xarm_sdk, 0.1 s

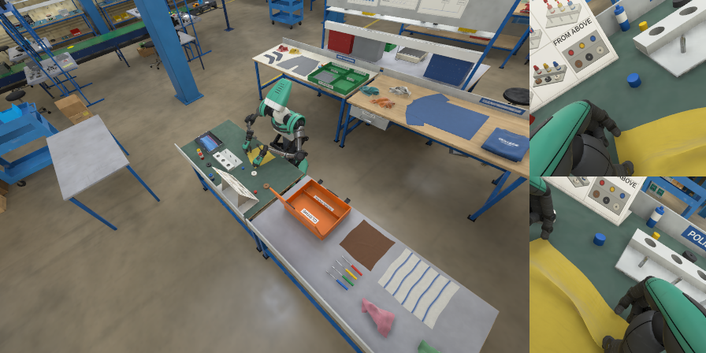R 467 -98 21, -2 18 -98, 100 4 -1, 20, tips 15 23 124, 15 71 125, 7 43 74, -10 40 66, -21 39 59. L 518 93 22, -2 -17 -99, -100 3 1, 23, tips 15 -21 125, 15 -73 125, 6 -44 74, -10 -40 66, -21 -39 60. Base. Camera 1284 1379 1656, -34 -53 -78, -75 65 -12
right.set_servo_cartesian([466.8, -98.3, 21.3, -179.2, -10.1, 92.0])
right.set_gripper_position(173)
right.move_thumb(14.9, 22.7, 124.4)
right.move_index(15.1, 71.0, 125.0)
right.move_middle(6.6, 43.5, 74.5)
right.move_ring(-9.8, 40.3, 65.9)
right.move_little(-21.5, 39.1, 59.5)
left.set_servo_cartesian([518.1, 93.4, 21.6, 179.4, -9.7, -91.8])
left.set_gripper_position(202)
left.move_thumb(14.8, -20.6, 124.5)
left.move_index(15.1, -73.3, 125.5)
left.move_middle(6.4, -43.6, 74.0)
left.move_ring(-9.8, -40.4, 66.2)
left.move_little(-21.0, -39.0, 59.6)
base.move(0.0, 0.0, 0.0)

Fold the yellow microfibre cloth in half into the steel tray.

right.set_servo_cartesian([462.8, -98.3, 22.9, -179.2, -10.2, 92.0])
right.set_gripper_position(151)
right.move_thumb(15.4, 26.6, 123.9)
right.move_index(15.6, 68.2, 125.0)
right.move_middle(6.6, 43.5, 74.6)
right.move_ring(-9.9, 40.4, 66.2)
right.move_little(-21.0, 39.3, 59.0)
left.set_servo_cartesian([517.5, 85.8, 17.7, 179.4, -9.7, -91.8])
left.set_gripper_position(200)
left.move_thumb(14.9, -20.1, 124.5)
left.move_index(15.0, -73.8, 125.7)
left.move_middle(6.4, -43.6, 74.1)
left.move_ring(-9.8, -40.4, 66.3)
left.move_little(-20.7, -39.0, 59.6)
base.move(0.0, -0.2, 0.0)
